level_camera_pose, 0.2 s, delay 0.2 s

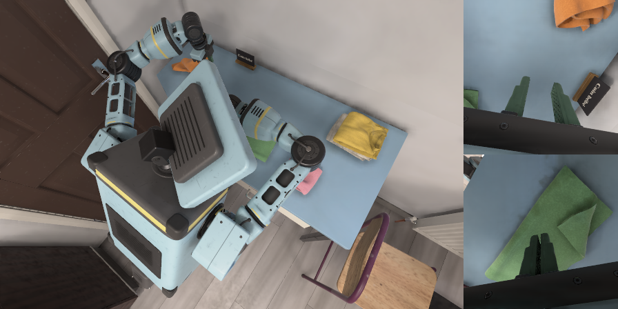R -73 862 454, 0 100 0, -34 0 94, 3. L -184 750 768, 9 99 12, 43 -15 89, 34. Base. Camera 1746, -10 92 38, 99 10 0
R482715364500600500466500594003 L454688442509599512543485589034 B500500500

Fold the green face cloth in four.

R482715363500600500467500595007
